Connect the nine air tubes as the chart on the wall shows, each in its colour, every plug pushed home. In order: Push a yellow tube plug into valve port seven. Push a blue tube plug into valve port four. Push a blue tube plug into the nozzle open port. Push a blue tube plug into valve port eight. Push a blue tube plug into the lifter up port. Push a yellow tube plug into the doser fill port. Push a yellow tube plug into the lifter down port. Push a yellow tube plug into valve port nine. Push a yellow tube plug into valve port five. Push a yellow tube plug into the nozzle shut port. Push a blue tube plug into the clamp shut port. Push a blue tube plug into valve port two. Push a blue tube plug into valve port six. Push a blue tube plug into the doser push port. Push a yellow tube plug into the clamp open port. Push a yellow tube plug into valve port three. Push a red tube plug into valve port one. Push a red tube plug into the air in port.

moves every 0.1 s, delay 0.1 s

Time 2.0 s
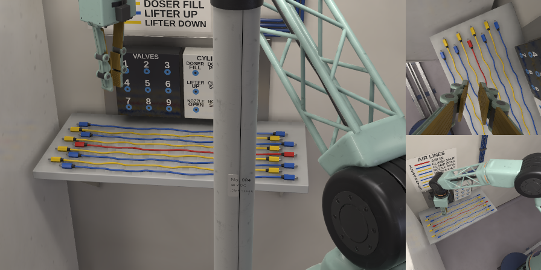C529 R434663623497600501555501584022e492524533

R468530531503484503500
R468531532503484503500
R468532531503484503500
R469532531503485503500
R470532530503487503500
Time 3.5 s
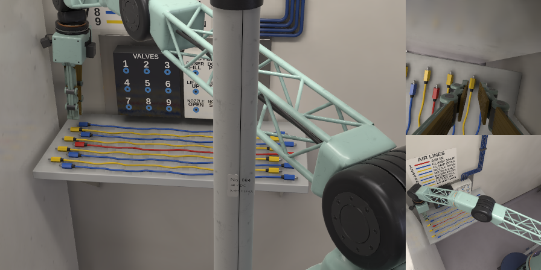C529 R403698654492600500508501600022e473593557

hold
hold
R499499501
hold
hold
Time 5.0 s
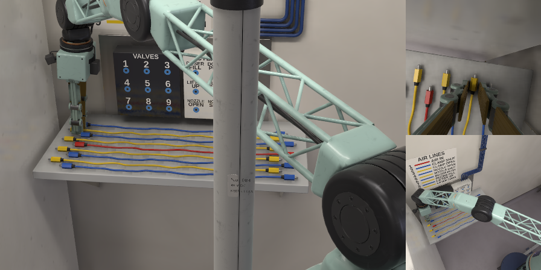C529 R405709654492600501510500600022e473594557

R500504500500500500490
R500504500500500500490
R500504500500500500490
R500503500500500501485
hold
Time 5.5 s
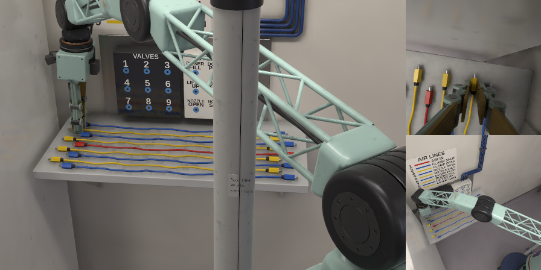C529 R405710654491600501510500600014e473594557

hold
hold
hold
R500493499500501500500
R501483497500502500500
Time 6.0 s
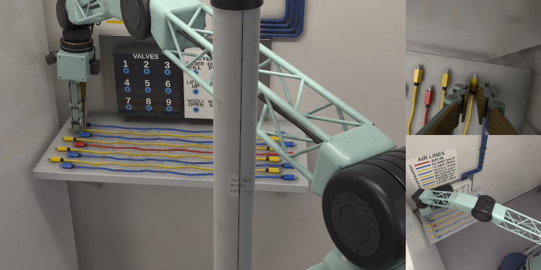C529 R405710654491600501510500600013e473594557

R505470493500506500500
R509466490499512500500
R512468488499516499500
R513473488499517499500
R513476488499518499500
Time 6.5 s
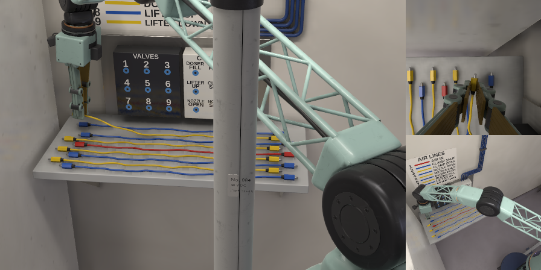C529 R409695649491600504530499596013e476574553

R513476489499518499500
R513476488498518499500
R513476489498518499500
R513476489499518499500
R512475489499518499500
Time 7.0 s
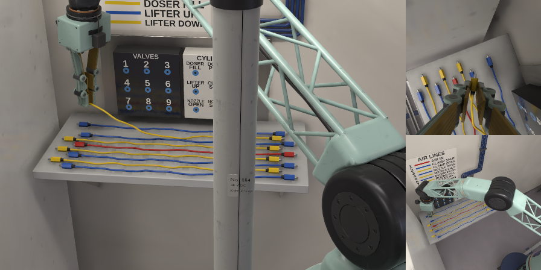C529 R416682643492599506561500579013e481553546

R512476489499518499500
R512477489499518499500
R513480491499518499500
R514483494498518499500
R515491499498518499500
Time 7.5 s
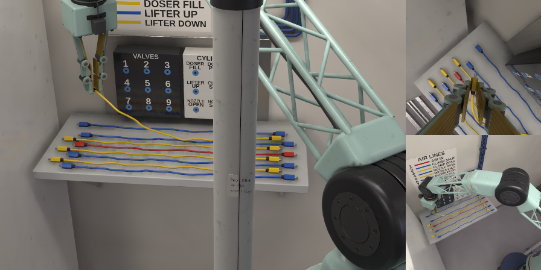C529 R423669637495599508586500551013e486536539

R516498504499518499500
R517506510500519499500
R519512515500518499500
R520519518500518499500
R520523519500518500500
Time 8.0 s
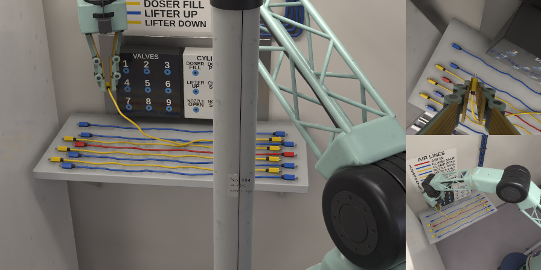C529 R432671641498600508598500521013e488537541

R517532520501517500500
R513538519501516500500
R508541515501512500500
R504536510502507500500
R501526506502504500500
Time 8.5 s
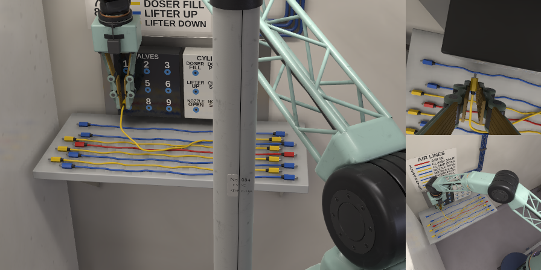C529 R440692651501600507600500491013e489554552

R500518504502503500500
R500509502
hold
hold
hold
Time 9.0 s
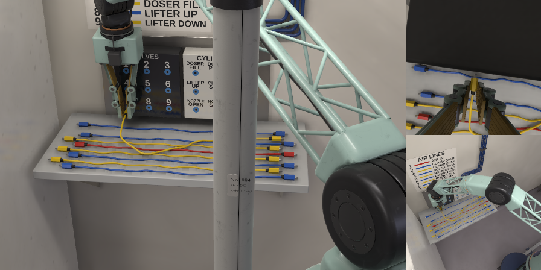C529 R440697652501600509599500489013e489557553

hold
hold
R500500499
R500501499
hold
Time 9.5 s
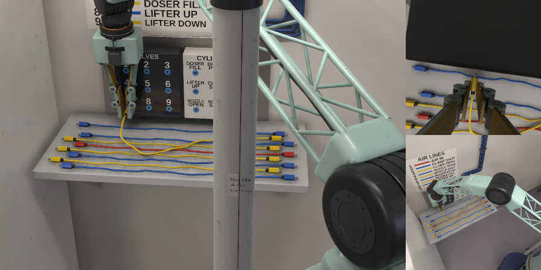C529 R440697652501600509599500489013e489557553

hold
hold
R500499505
R500499509
R500500510
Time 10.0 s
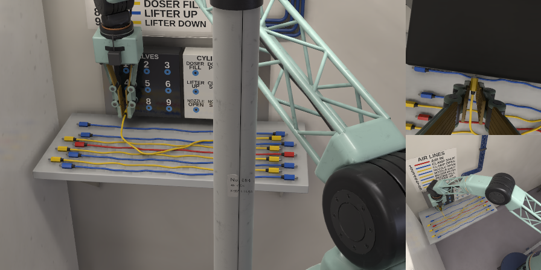C529 R440697654501600509599500489013e489559554

R500500509
R500499508
R501500508
R501500508
R501500509
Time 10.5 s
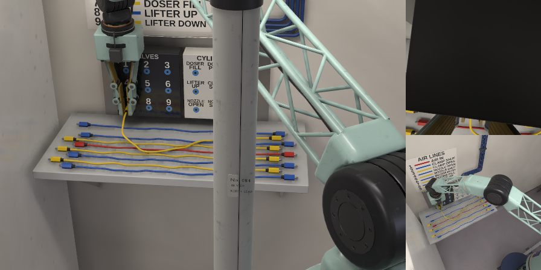C529 R440697657501600508599500489013e489562556

R500500508
hold
hold
R500500502
R500500500501500500514
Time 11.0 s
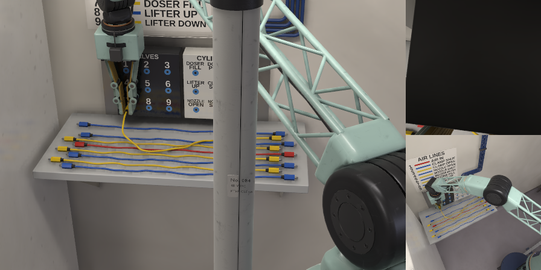C529 R440697658501600508599500489013e489563556

R500500500501500500509
hold
hold
hold
hold
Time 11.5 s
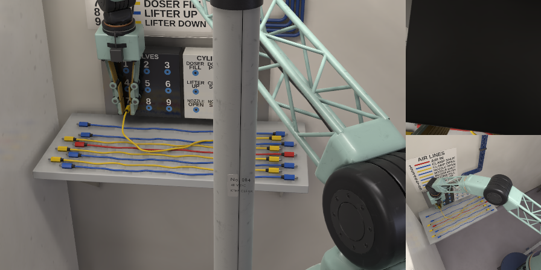C529 R440697658501600509599500489022e489562556

hold
R500490497
R499480494500499500500
R496475492500494500500
R492479492499489500500
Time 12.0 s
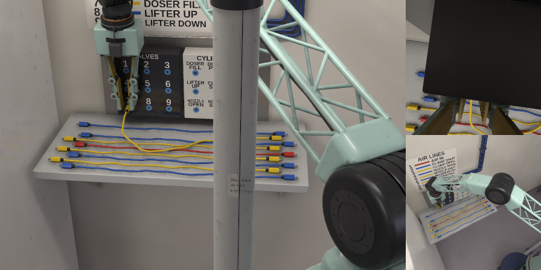C529 R439690656500600509600500492022e490556553

R490488493499485499500
R489495495500482499500
R488500496500481499500
R489501497500481500500
R488500497500481500500
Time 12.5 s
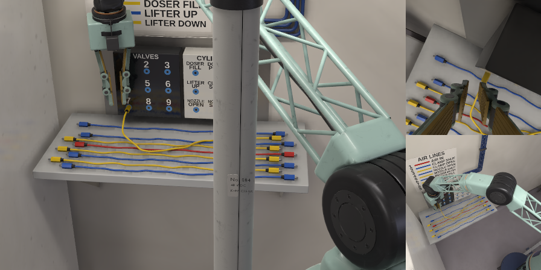C529 R434686653499600509598499522022e488554551

R488500496500481500500
R487500496500481500500
R488500497500482500500
R488500497500481500500
R488500497500481500500
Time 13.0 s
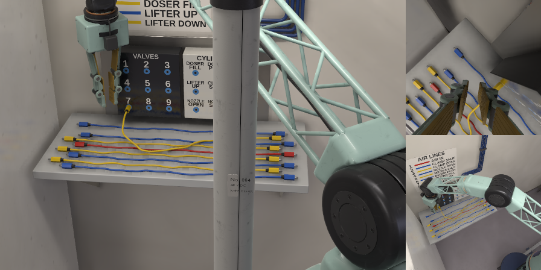C529 R426686651496600508581498559022e485556550

R488501497500482500500
R488502497500481500500
R488503499500481500500
R487504503501482500500
R485509507501482500500
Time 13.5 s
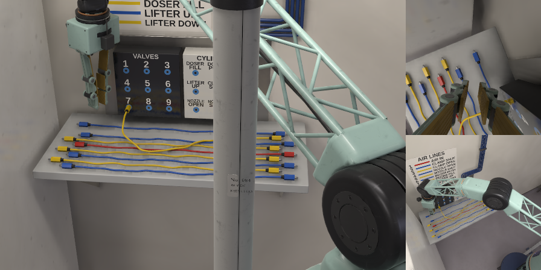C529 R420687650495600507558497582022e482559550

R484512510501481500500
R483517513501481500500
R484518515501482501500
R485517515502484501500
R487514513502487501500
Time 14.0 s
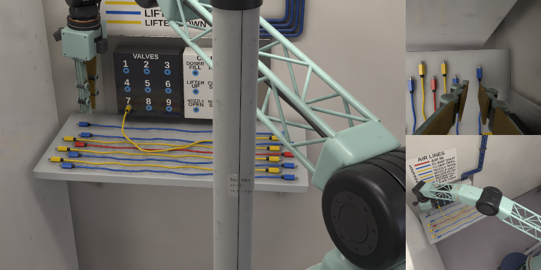C529 R412695658493600505523496597022e477581556

R490510509502490501500
R493508507501493501500
hold
hold
hold
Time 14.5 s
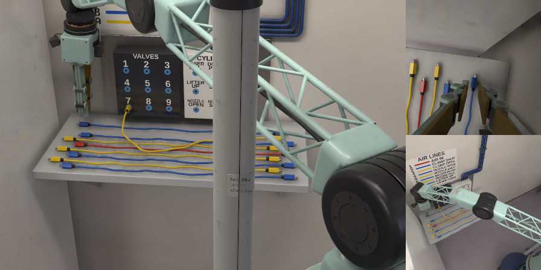C529 R408698661492600506512495599022e476590558

hold
hold
hold
hold
R499500501
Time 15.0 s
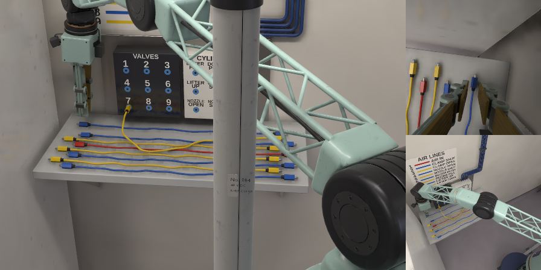C529 R408699661492599506512495599022e476589558

hold
hold
hold
R502509501501500500500
R503519502
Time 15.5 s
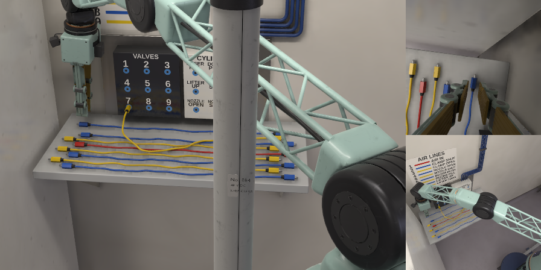C529 R408700661492599506512495599022e476590558

R503522501501499500500
R502519501
R501512500501500500500
R500509501
R500505500
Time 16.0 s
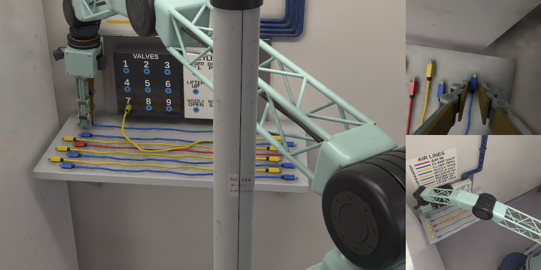C529 R409709661492599507511494599022e476593558

R500502500
hold
hold
R500501500500500500478
hold
hold
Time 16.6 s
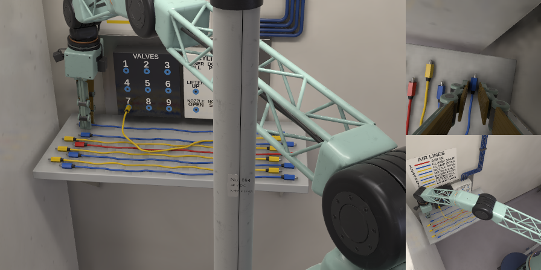C529 R409709661492599507511494599017e476593558

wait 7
R500501500
hold
hold
R500491498
R501481497500502500500
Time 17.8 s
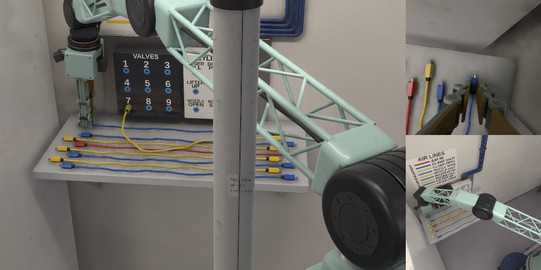C529 R409709661492599507511493599013e476591558

R504470494500507500500
R508469492499513500500
R510472491498517499500
R511478491498518499500
R511482492497518499500
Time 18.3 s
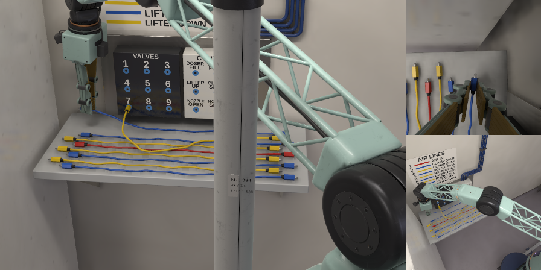C529 R413694657493599509536494593013e478573554

R512481492498518500500
R511480492498519500500
R511481492498519500500
R511481492498518500500
R511480492498518500500
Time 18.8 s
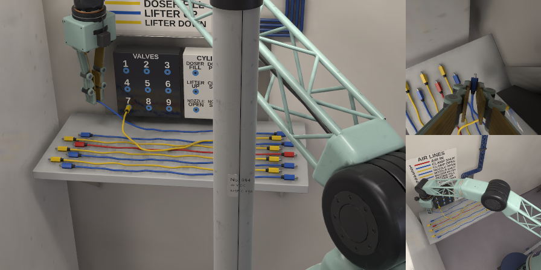C529 R419683653495599509566497575013e482559550

R510480492498519500500
R510481492498519500500
R512484493498518500500
R513487495498518500500
R514492497498519500500
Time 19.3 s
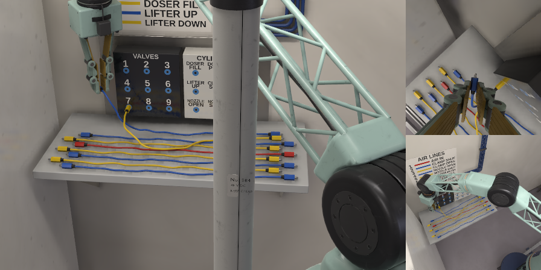C529 R425675649496600509587499550013e485550547

R516495498499519500500
R518499498499518500500
R519502500500518500500
R519505502500518499500
R517508504499518499500
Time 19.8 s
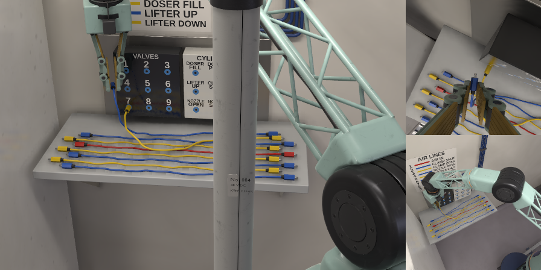C529 R435674648498600509599500513013e490543546

R513513507499516499500
R509516509500514499500
R505515509501510500500
R502513509501506500500
R501508505
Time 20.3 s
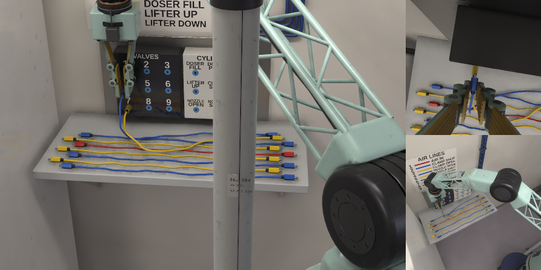C529 R440681652501600508600500490013e491548549

hold
hold
hold
R500500503500501500500
R500499507
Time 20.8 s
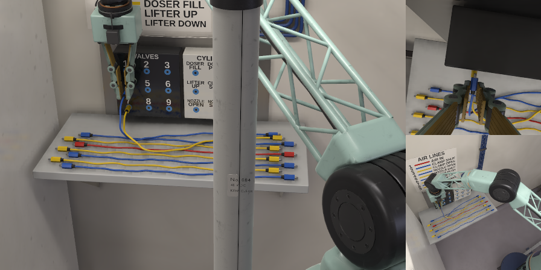C529 R440682653501600509599500489013e490550550

R500500508
R500501507
R500500507
R501500508
R501500509
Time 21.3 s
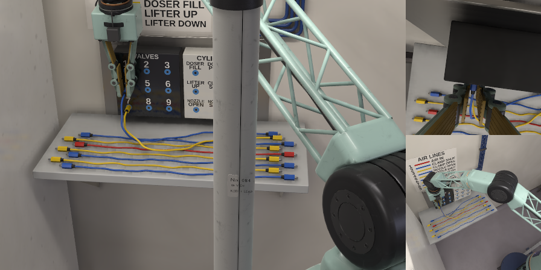C529 R440682656501600508599500488013e491555553

R501500510
hold
hold
R500501503
R500500501501500500514
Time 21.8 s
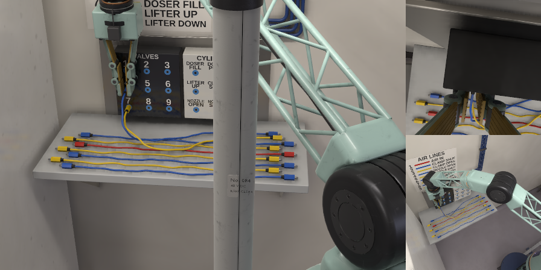C529 R440682658501600508599500488013e491556554

R500500500501500500508
hold
hold
hold
hold
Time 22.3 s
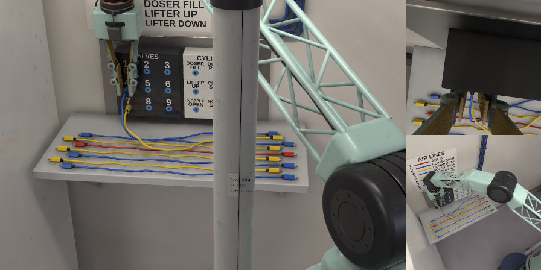C529 R440682658501600508599500488022e491555553

hold
hold
R500491497
R502481494
R515476491500505500500
R530481489499510500500
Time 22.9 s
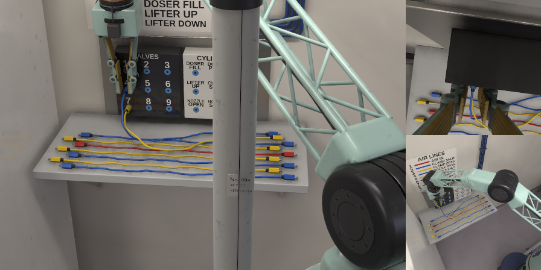C529 R441676656501600509599500487022e493548550

R544489489499515501500
R551495489499517501500
R554499490498518500500
R553500490498518500500
R553500490498518500500
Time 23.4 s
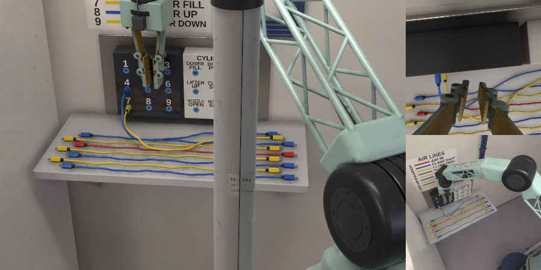C529 R466672650502600509591502459022e508531546

R554499490498518500500
R554500491498518499500
R554500491498518499500
R553500491499518499500
R553499491499518499500
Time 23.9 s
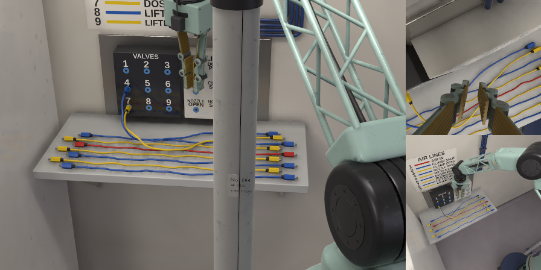C529 R492673644502600507574503433022e521523545

R553499490499518500500
R553500492499518500500
R552503493499518500500
R547509496499518500500
R540518499499518500500
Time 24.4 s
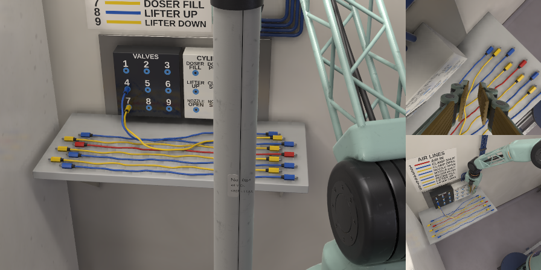C529 R521673639502600506546504412022e537515542

R532527504499518500500
R525536508500518500500
R520539509500518500500
R517535509501516500500
R514529508502513500500
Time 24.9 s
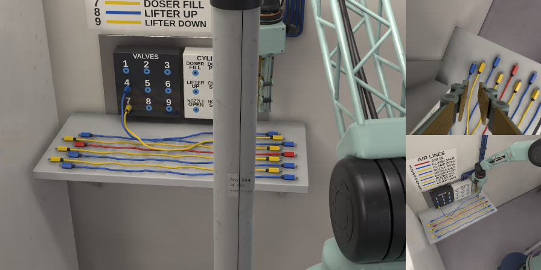C529 R538688640502600504513503401022e546524551

R510521505502510500500
R507514504502507500500
R503507502
hold
hold
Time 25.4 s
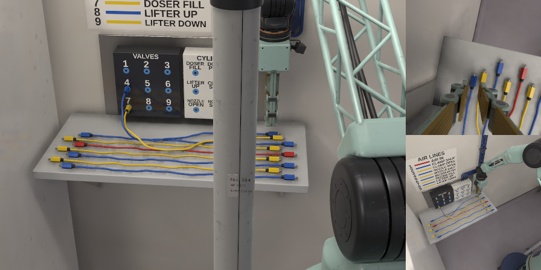C529 R544699643502600505496505400022e549531556

R500500500
hold
R503501500
R508502501500501500500
R514504503501503500500
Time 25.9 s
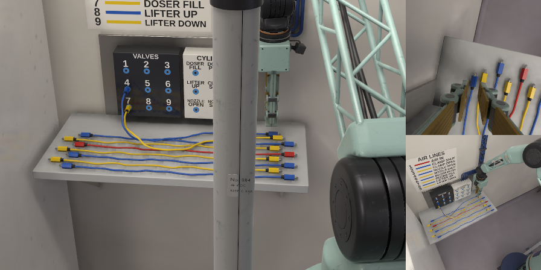C529 R544699643502600505497505400022e550531556

R521506505501504500500
R521509504501504500500
R515515503501503500500
R507515501
R503511501
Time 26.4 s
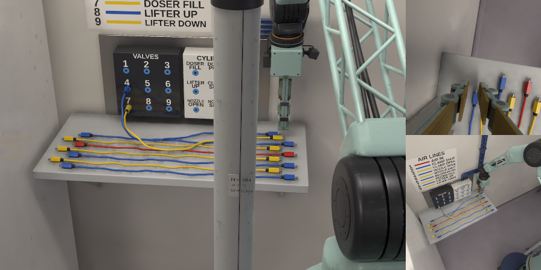C529 R553704645502600506490506401022e554533558

R501506500
R500503499
R500502497
R500500495500500500500
R499500494
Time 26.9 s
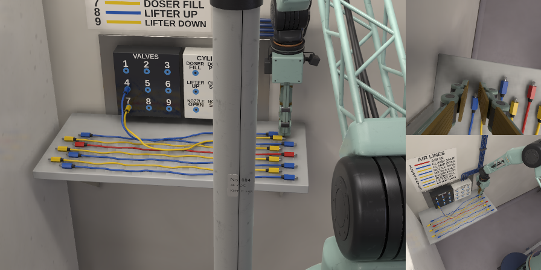C529 R554707644503600507490507401022e555535559

R499500493499500500500
R499502496
R498504500499500500500
R495505502
R490504503
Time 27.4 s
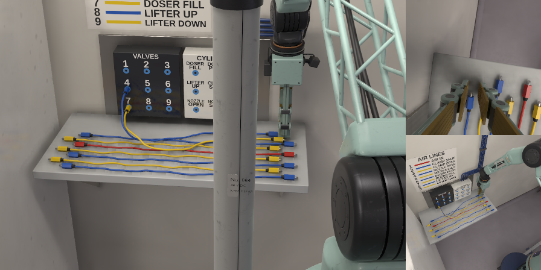C529 R553708642502600506490506401022e554535559

R485502502
R482500502500500500500
R484500502
R487501501
R490502500
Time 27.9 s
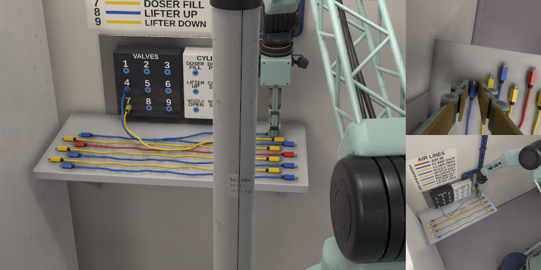C529 R545709644503600505490505401022e548537560

R494502500
R498502501
R499502500
R499502500500500501478
R500502500
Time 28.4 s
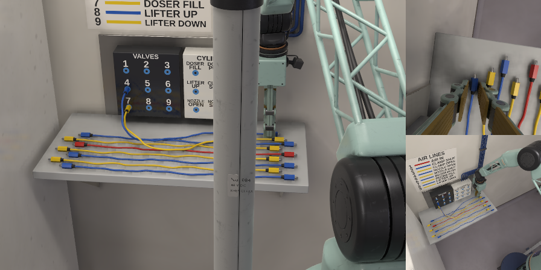C529 R543709644502600505490505401021e548537560

hold
hold
hold
hold
R500491498
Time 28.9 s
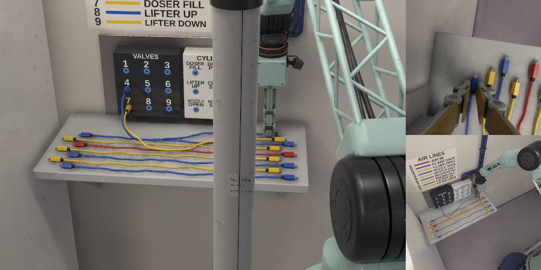C529 R542710644502600505490505401013e548538560

R499481495500499500500
R495473485499493499500
R491474475498488499500
R488479468498484499500
R487483466497482499500
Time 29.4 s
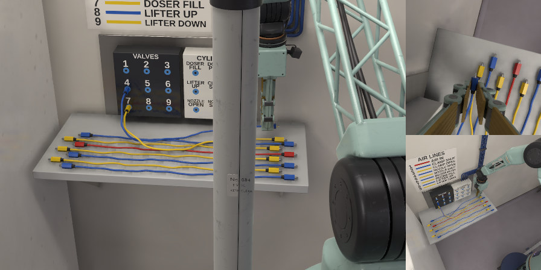C529 R539698634502600506507506400013e546525551

R486486466497481498500
R486486466497481498500
R487486465497482499500
R487487466497482499500
R485489472497481498500
